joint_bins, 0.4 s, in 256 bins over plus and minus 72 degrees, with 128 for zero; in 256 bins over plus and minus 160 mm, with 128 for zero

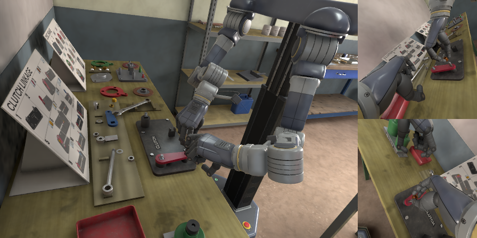R joints -24 39 -41 81 6 -78 33, 434 184 90, 0 0 -100, 84 55 0, 6, tips 16 36 125, 24 58 125, 6 57 125, -10 43 56, -22 42 51. L joints 53 29 -17 80 75 -99 -75, 480 308 128, 26 -39 -88, -49 73 -47, 28, tips 16 -17 107, 16 -76 107, 6 -43 74, -10 -40 66, -21 -39 60. Torso joints 660. Base. Camera 743 694 527, -38 -77 -51, -92 36 15

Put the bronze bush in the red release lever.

130 125 128 129 129 131 126 0 128 128 128 128 128 128 128 128 128 128 128 128 128 128 128 128 128 128 128 128 128 128 76 128 128 128 128 128 128 128 128 128 128 128 128 128 128 128 128 128 128 128
